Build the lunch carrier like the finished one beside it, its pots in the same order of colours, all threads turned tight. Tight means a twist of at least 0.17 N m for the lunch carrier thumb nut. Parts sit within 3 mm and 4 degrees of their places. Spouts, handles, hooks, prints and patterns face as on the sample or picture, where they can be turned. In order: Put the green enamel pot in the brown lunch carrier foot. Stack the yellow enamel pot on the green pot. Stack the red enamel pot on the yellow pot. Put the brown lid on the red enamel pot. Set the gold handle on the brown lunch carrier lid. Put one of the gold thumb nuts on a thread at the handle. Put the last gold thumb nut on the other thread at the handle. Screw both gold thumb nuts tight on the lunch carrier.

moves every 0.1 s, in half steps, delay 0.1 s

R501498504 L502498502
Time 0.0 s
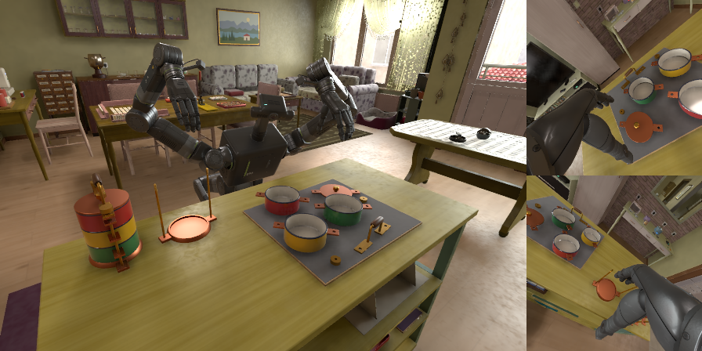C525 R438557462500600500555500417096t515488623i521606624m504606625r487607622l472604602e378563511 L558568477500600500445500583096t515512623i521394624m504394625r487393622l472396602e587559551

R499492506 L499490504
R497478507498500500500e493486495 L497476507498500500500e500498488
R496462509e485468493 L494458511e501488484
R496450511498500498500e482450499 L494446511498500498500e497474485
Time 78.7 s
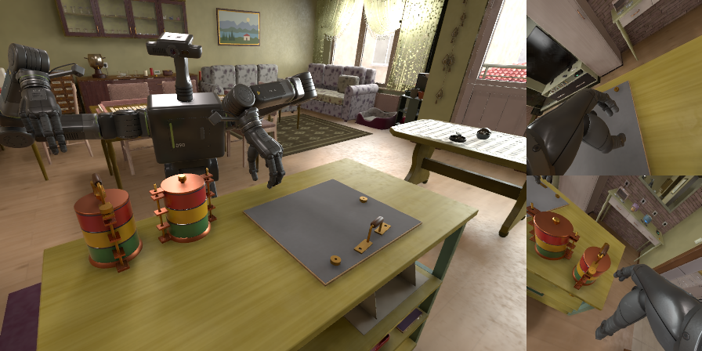C525 R363559416500600500556500417096t515488623i524605624m506606625r490540566l478539560e297563459 L502583412500600500422500563042t515482624i524424625m506425625r490460566l478461559e530533490

L613522495498504500500e543528543
L613520497498504500500e536526537
L613522497500506500500e532528535
L613522495500506500500e529532530
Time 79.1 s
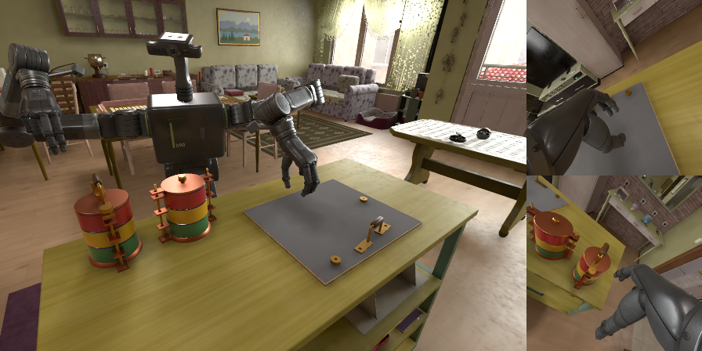C525 R363559416500600500556500417096t515488623i524605624m506606625r490540566l478539560e296563459 L525588410499600500425500566042t515482624i524424625m506425625r490460566l478461559e539539498

L613522495e523528527
L611520494498504500500
L613522495498506498500
L613522495500506498500
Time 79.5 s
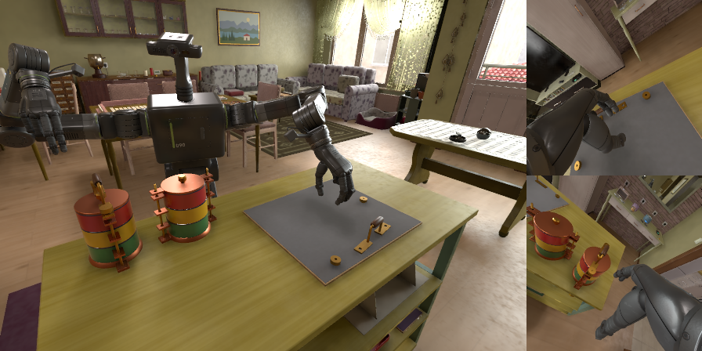C525 R363559416500600500556500417096t515488623i524605624m506606625r490540566l478539560e297563459 L548593408499600500427499569042t515482624i524424625m506425625r490460566l478461559e544545504

L613522495500504500500
L609522496498504500500e503522493
L596524496498504498500e499518486
L578524496498504498500
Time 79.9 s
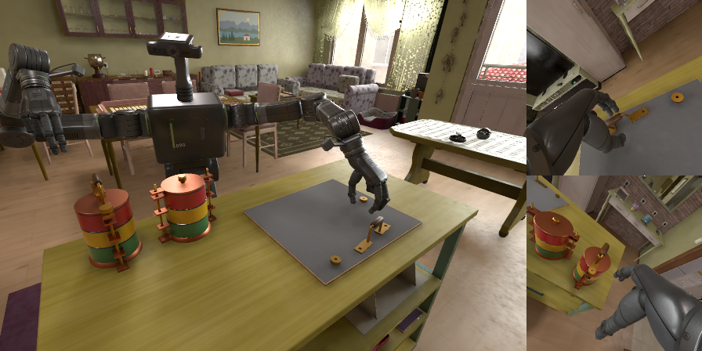C525 R363559416500600500556500417096t515488623i524605624m506606625r490540566l478539560e297563459 L571598407499600500430499571042t515482624i524424625m506425625r490460566l478461559e546551504

L549528497
L526530501
L508520501
L502508502500500500500
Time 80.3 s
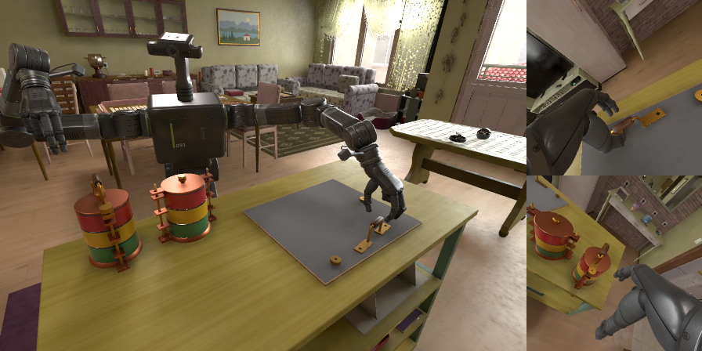C525 R363559416500600500556500417096t515488623i524605624m506606625r490540566l478539560e297563459 L580604406500600500431500572042t515482624i524424625m506425625r490460566l478461559e545555501

hold
hold
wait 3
L498498500
hold
